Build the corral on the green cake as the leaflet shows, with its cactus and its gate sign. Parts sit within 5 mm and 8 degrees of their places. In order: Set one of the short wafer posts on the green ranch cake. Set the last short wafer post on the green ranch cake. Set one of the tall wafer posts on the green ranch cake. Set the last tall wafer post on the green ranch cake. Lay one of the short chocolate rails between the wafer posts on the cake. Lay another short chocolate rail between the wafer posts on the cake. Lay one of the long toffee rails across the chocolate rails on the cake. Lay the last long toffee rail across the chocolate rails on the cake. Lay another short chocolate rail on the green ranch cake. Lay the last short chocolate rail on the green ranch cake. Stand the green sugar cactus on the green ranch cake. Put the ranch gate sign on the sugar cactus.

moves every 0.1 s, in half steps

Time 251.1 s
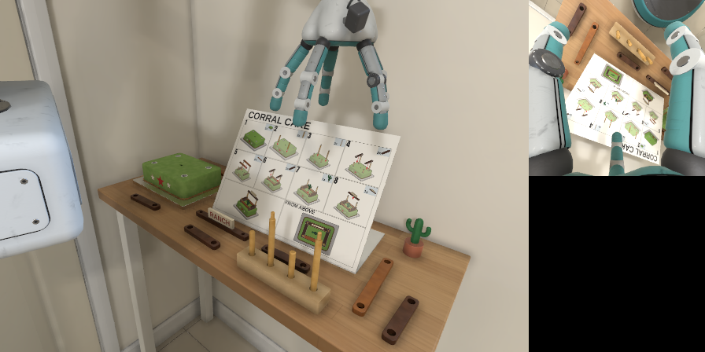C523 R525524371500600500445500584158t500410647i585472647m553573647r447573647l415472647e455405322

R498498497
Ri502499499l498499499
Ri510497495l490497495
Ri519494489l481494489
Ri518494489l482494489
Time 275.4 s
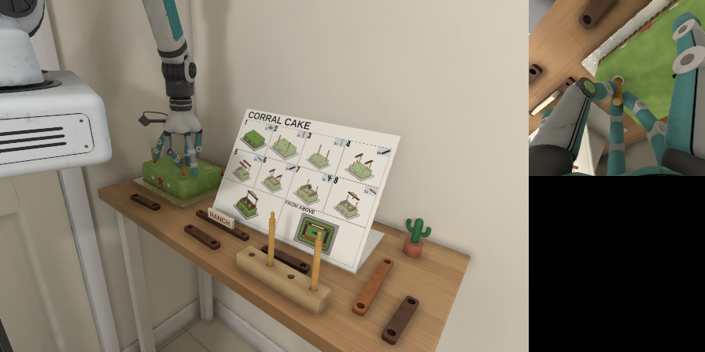C523 R444582462498600497567503574010t500486647i593469643m508511647r493509647l407470643e434433411

Rm500501500r500501500
R498498497t500499500m501501500r499502500
R501488497t500497500m502503500r498503500
R501480497t500494500i506498496m504506499r496506500l494498496
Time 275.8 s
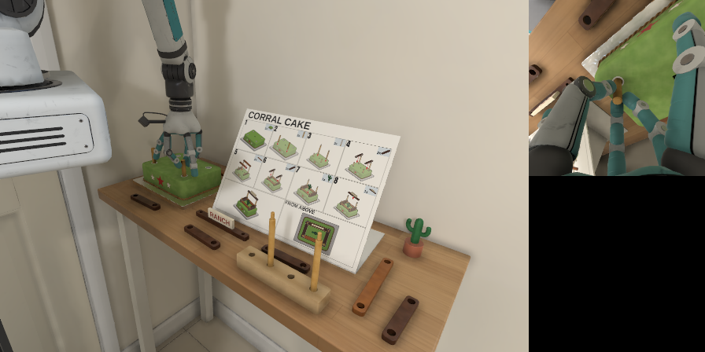C523 R444582462498600497567503574013t500485647i593469643m509512647r492511646l407470643e434433411

R499468496t500491499i513496492m505507499r494508500l487496492
R503462491t500492499i513496491m505507499r494508500l487496491
R515466476t500495500i512496491m503505500l488496491
R531476453i508498493l496498496
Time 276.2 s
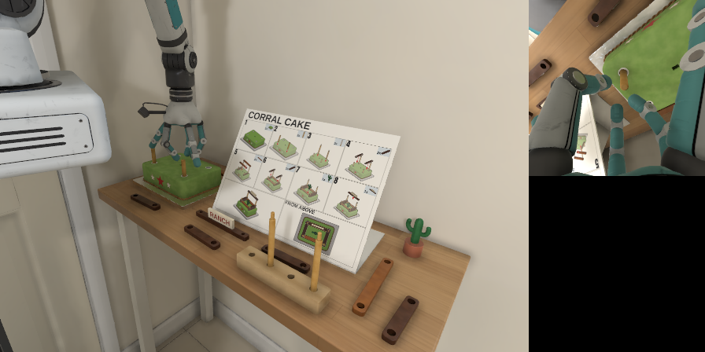C523 R446575459498600498567503574033t500476647i609464633m514520646r486519646l393465634e434428406

R551484428502498499500l493498494
R565486409
R571488398l497499497
R573488394500498500500i502499498
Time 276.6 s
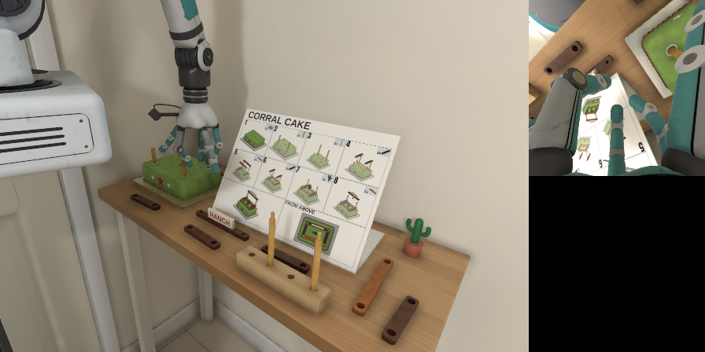C523 R458573442499600499566502575034t500475647i609465633m514520646r486520646l388464630e441421396

R574488391
R574488391501498497500
R574490391501498497500i504499496
R574490391
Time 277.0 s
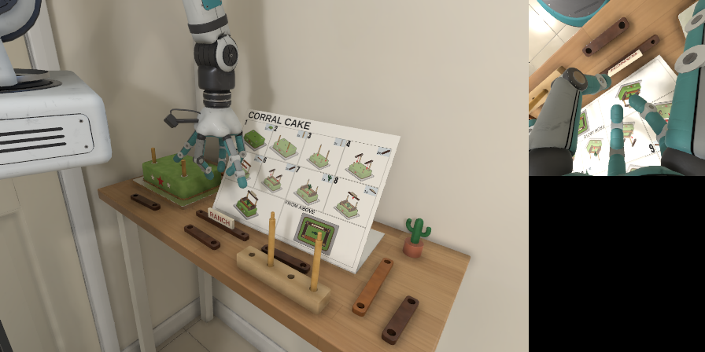C523 R477570416499600500565501576034t500475647i608465633m514520646r486520646l388463629e449416384

R577490391499498498500
R577490391499496498500
R577490391
R574492394499498498500
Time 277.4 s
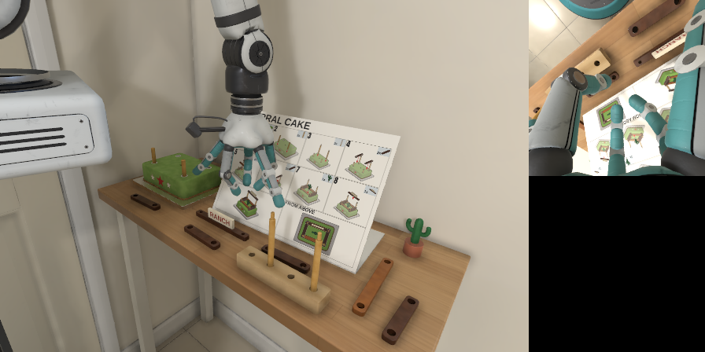C523 R491569396499600500564501577034t500475647i608465633m514520646r486520646l388463629e457413371

R567494403501498497500
R557496416
R540502440
R525508465
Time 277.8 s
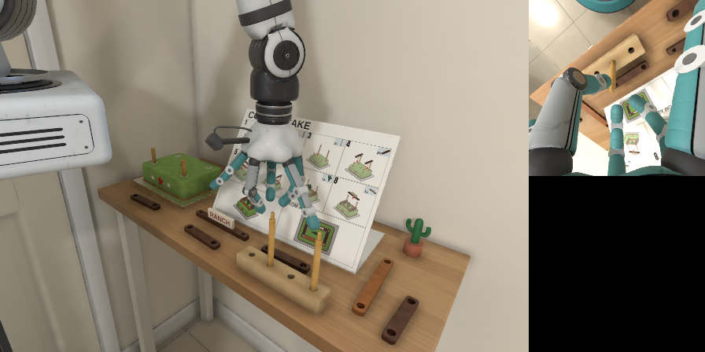C523 R503568378500600501563499578034t500475647i608465633m514520646r486520646l388463629e463414361

R513506484
hold
hold
hold
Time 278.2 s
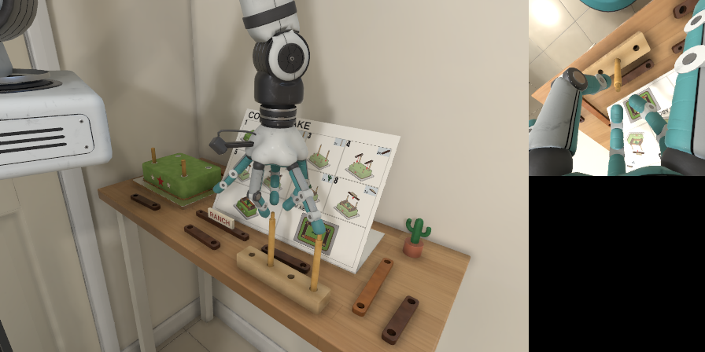C523 R505569377500600500563500578034t500475647i608465633m514520646r486520646l388463629e464414361

hold
R497516499500498500500t500502500i505498496m500499500r501499500
R496532501t500506500m498496500r503496500
R497536499
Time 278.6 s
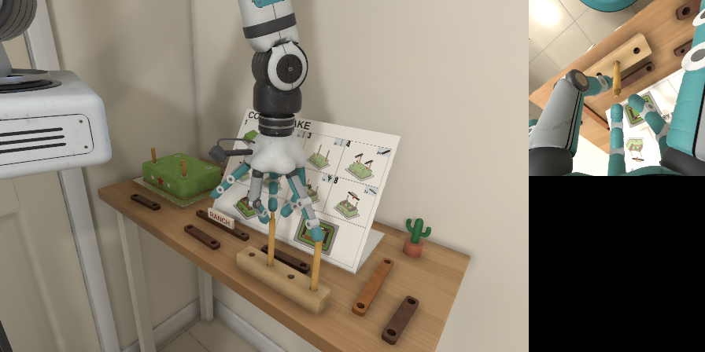C523 R505574377500600500562500578029t500479647i612464630m514519646r487518647l388463629e467417362

R499534498t500506500m497496500r503496500
R498524497t500506500m497496500r503496500
R498512497t500506500m497496500r503496500
R499504498t500506500m497496500r503496500
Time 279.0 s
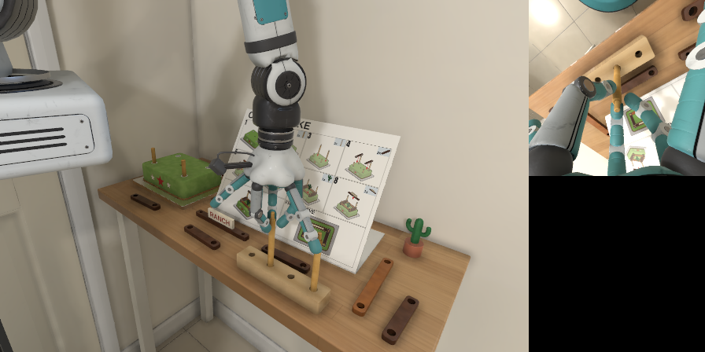C523 R504578377500600500562500578018t500485647i613463629m511515647r490514647l388463629e472420364

Rt500506500m497496500r503496500
Rt500506500m497496500r503495500
Rm497496500r502497500
Rt500503498m499499499r501498498
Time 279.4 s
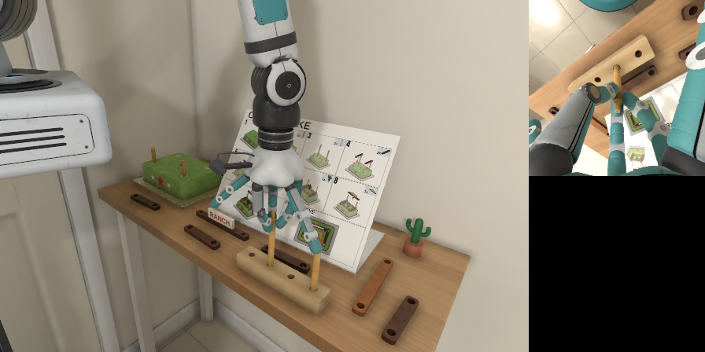C523 R505578377500600500562500578010t500490648i613463629m508511648r492512648l388463629e472420364

Rt500506496i497501503m497496497r503495496l503501502
R501496497t500507495i494502505m497496496r504494496l506502505
R501490497i494502505r504495497l506502505
R499482498t500505497i494502505m498497498l506502505
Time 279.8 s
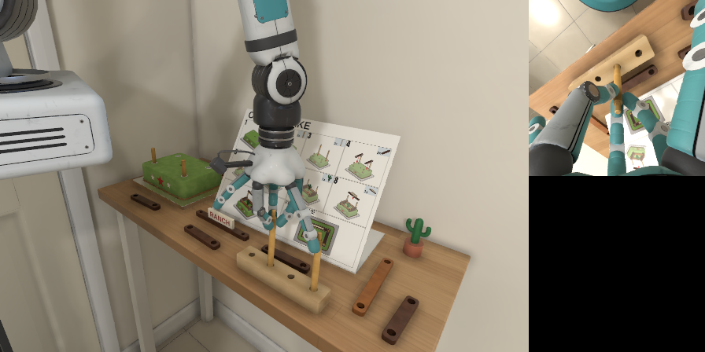C523 R505577377500600500562500578009t500491647i607465634m508511646r492511647l393465634e471420364

R499476498t500504498i494502505r503496498l506502504
R499470498i494502505l505502504
R497470499l504501503
R491470511i498500501l503501502
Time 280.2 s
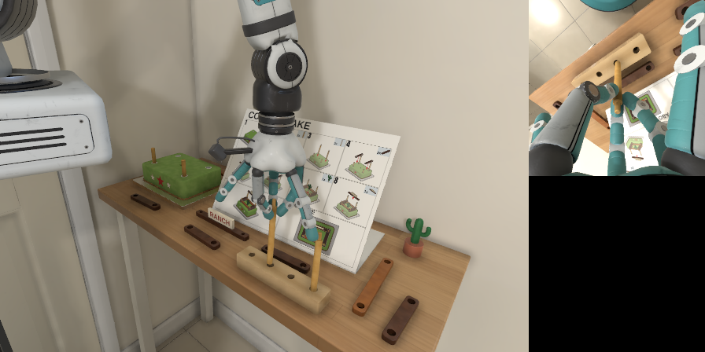C523 R504571377500600500562500578009t500490647i601467639m508511646r492511647l399467638e466416362

R484472527i501500499
R474476551
R461480571500502500500i499500500
R451482593
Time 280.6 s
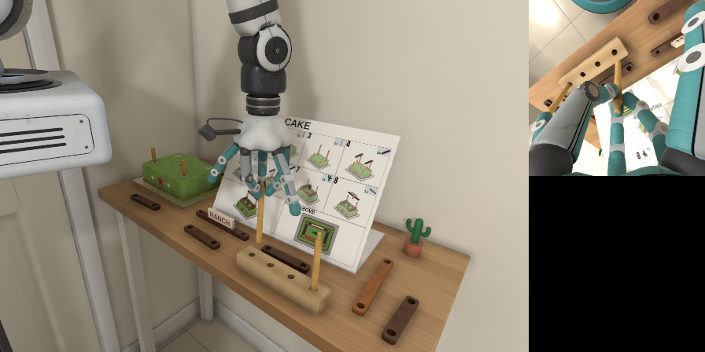C523 R498567390501600500563500578009t500490647i601467639m508511646r492511647l401468639e459413366

R445482606501502502500
R440480612501502502500t500506497i498501501m497497498r503495497l501500501
R439480615i497501502l502501502
R439480615501502502500i496502503l504501503
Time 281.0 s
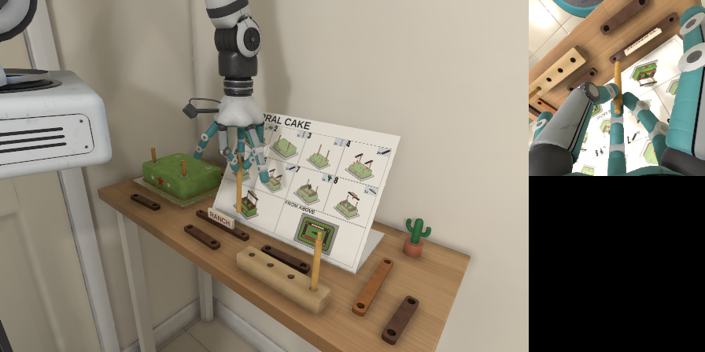C523 R485563415500600499564500577009t500490647i598468640m508511646r492511647l402468640e451412376

R441482614i496501503m497496498l504501503
R441482614503502501500i497501502
R442482615503502501500i497501501
R446484617501502502500
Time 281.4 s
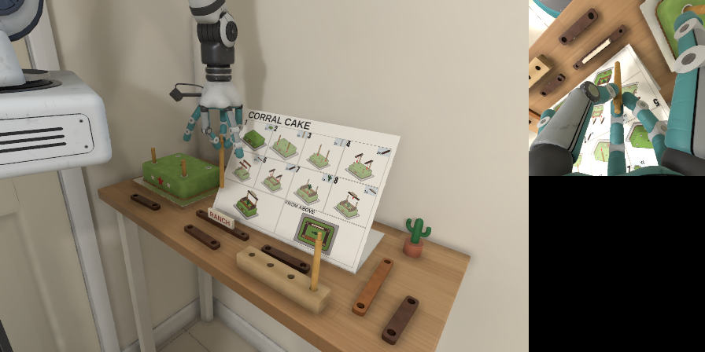C523 R474559437501600499565500576009t500490647i594469643m508511647r492511647l405469643e444415385

R449486618501502502500
R451488619503502501500r504495497l499500499
R454490619503502501500
R462494609
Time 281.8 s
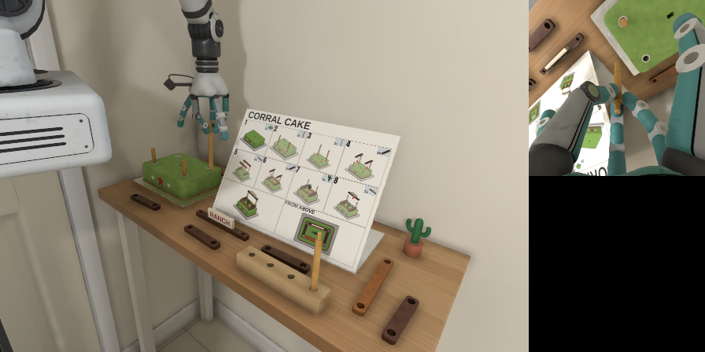C523 R462557467500600499566500575009t500490647i593470643m508511647r492511647l404469642e439421397

R470498592501502502500l502501501
R480504564
R488508537
R494506513
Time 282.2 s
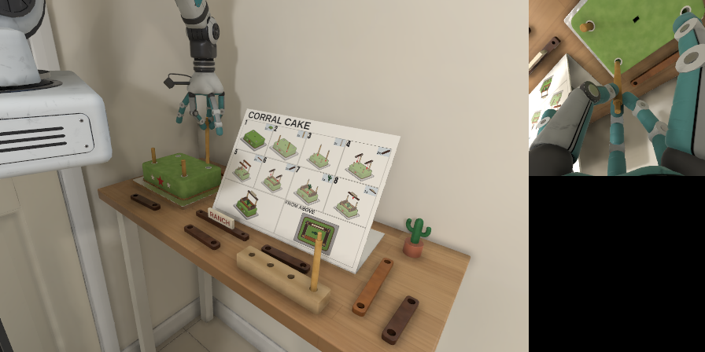C523 R458559480500600499567501574009t500490647i593470643m508511647r492511647l406470643e437428406

hold
hold
hold
R501506497502500499500
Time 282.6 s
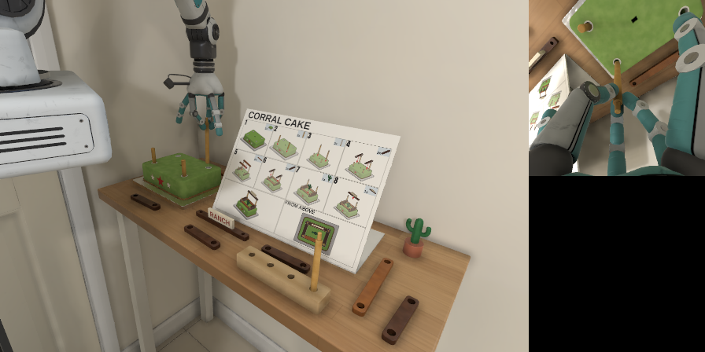C523 R458559480500600500567500574009t500490647i593470643m508511647r492511647l406470643e437429406

R502516496
R501518494
R499514496502500499500
R499512496
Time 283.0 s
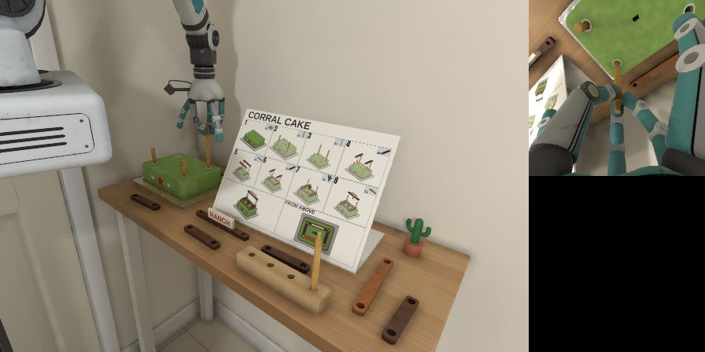C523 R458563480500600501567499574009t500490647i593470643m508511647r492511647l406470643e438430407

R498512497
R499508498
hold
R501496497
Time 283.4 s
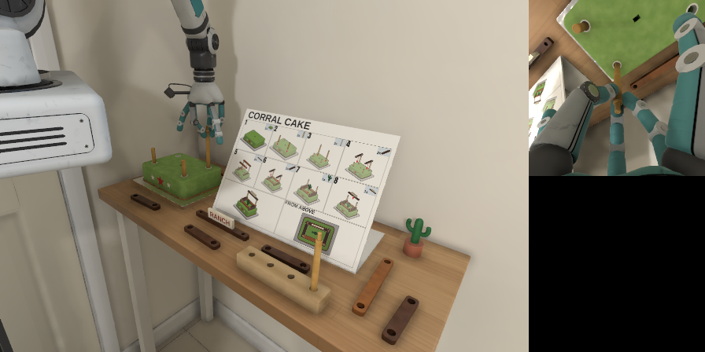C523 R458565480500600501567499574009t500490647i593470643m508511647r492511647l406470643e438431408

hold
hold
hold
R499512498t500503499m498498499r502497499
R499524498t500501500m500499500r500499500
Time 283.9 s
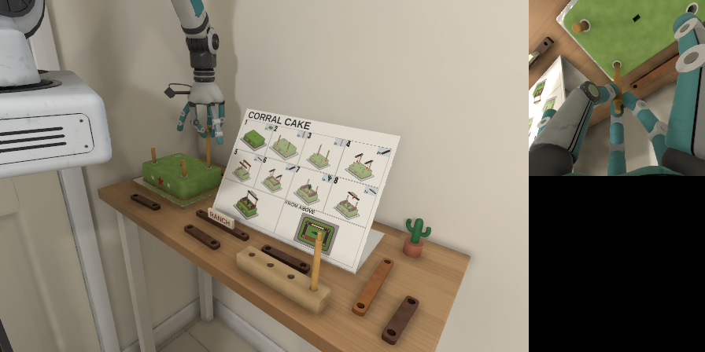C523 R458565480500600501567499574009t500490647i593470643m508511647r492511647l406470643e438432409

R501524497t500499500m500501500r500501500
R499516496m500501499r500501499
Rt500499499m501501499r499501499
Rm501501500
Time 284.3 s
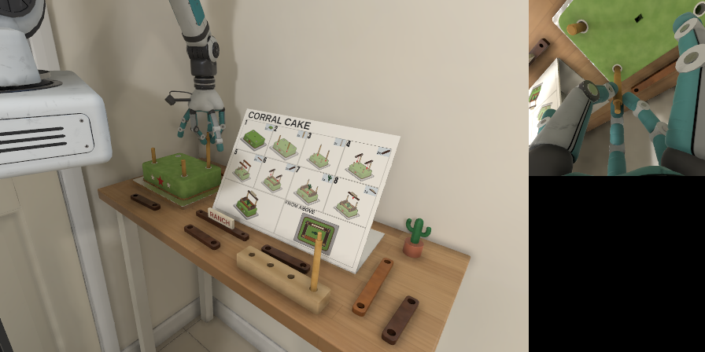C523 R458570480500600501567499574012t500489647i593470643m509512646r491513647l406470643e439434410

R499488498t500495500i501500499m503504500r497504500l499500499
R501480497t500490500i509497495m504506500r496506500l490497494
R501464497t500488500i514495491m506508500r494508500l487496492
R499456496l488496491
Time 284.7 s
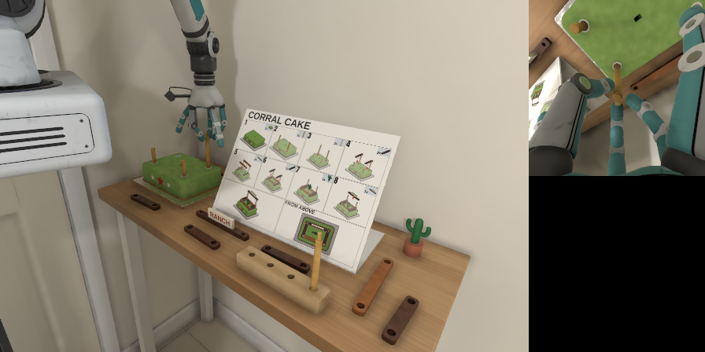C523 R459566480500600501567499574027t500480647i601467638m513517646r487518647l398467638e438432409

R504460488i509497493m502503500r498503500l491497493
R511472473i507498495l493497494
R525482450500498500500i505499496
R536490428i503499497l498499498
